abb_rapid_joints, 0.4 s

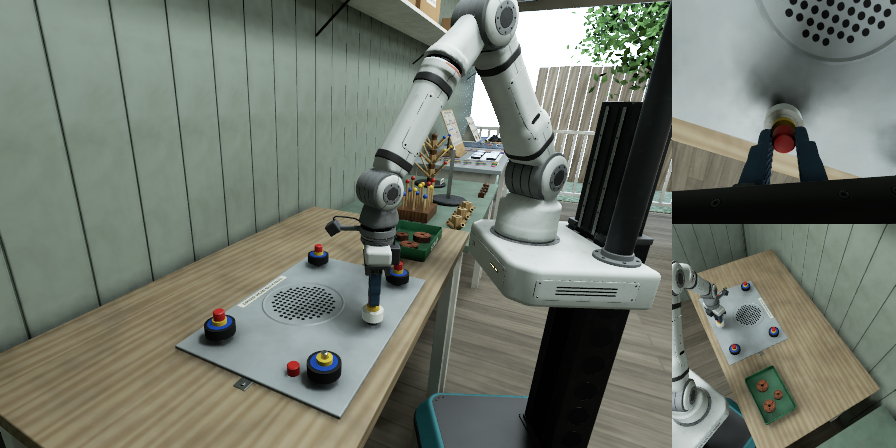R joints -32 34 115 0 31 32, 465 253 64, 0 -1 -100, 0 -100 1, 21. Torso joints 555. Base. Camera 525 928 448, 3 -95 -32, -100 -3 2
MoveAbsJ [-32.2,34.3,115.0,-0.4,31.0,32.3], vmax, fine, tool0;
g_MoveTo 20.9;
Set_torso [554.7];
Set_base [0.0,0.0,0.0];

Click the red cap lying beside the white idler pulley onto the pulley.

MoveAbsJ [-32.1,36.4,114.7,-0.5,29.1,32.3], vmax, fine, tool0;
g_MoveTo 8.9;
Set_base [0.1,0.0,0.0];
